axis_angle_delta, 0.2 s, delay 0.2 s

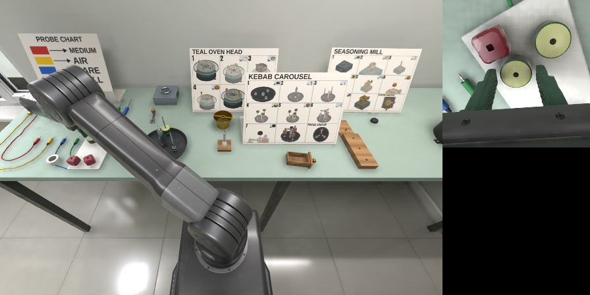R 481 578 899, 0 0 -100, -38 -92 0, 48. Base. Head 0 50. Camera -92 3 1506, 64 0 -77, 0 -100 0

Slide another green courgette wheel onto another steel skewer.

position: 0.0 0.0 -1.0; rotation: -0.72 0.70 0.01 0.1
base: 0.0 0.0 0.0
